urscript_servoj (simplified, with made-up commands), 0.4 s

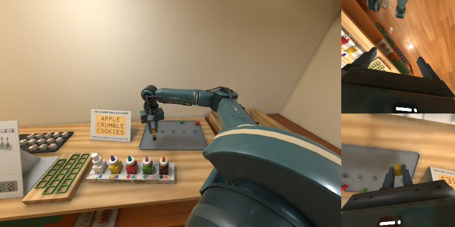R joints 85 63 -84 96 -92 91 -119, 470 -353 124, 1 0 -100, 48 88 0, 20. L joints 115 48 -86 126 -63 98 -99, 316 156 280, 0 0 -100, 0 100 0, 110. Torso joints 386. Base. Head -48 31. Camera 89 -67 516, 57 -63 -52, -74 -67 0
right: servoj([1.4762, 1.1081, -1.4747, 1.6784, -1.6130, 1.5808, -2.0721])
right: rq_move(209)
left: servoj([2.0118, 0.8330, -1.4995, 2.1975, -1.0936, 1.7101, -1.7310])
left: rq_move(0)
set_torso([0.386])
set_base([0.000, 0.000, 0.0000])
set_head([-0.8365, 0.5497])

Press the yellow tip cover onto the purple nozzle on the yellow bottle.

right: servoj([1.5560, 0.9786, -1.4791, 1.7392, -1.5681, 1.6495, -1.8701])
right: rq_move(255)
left: servoj([2.0184, 0.8312, -1.4949, 2.1911, -1.0846, 1.7164, -1.7322])
set_torso([0.382])
set_base([0.000, 0.000, 0.0005])
